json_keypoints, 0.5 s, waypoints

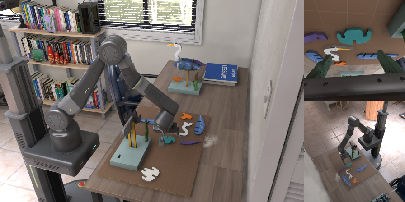R 526 210 78, -10 64 -76, -99 -17 -1, 101. Base. Camera 835 -877 952, -29 81 -52, 95 32 -3
{"arm": {"points": [538.1, 134.1, 169.8, 585.7, 220.6, 78.7, 466.7, 200.3, 77.3]}, "base": [0.0, 0.0, 0.000]}

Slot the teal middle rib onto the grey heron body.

{"arm": {"points": [537.4, 136.4, 118.4, 583.6, 222.1, 25.8, 464.6, 201.5, 26.2]}}
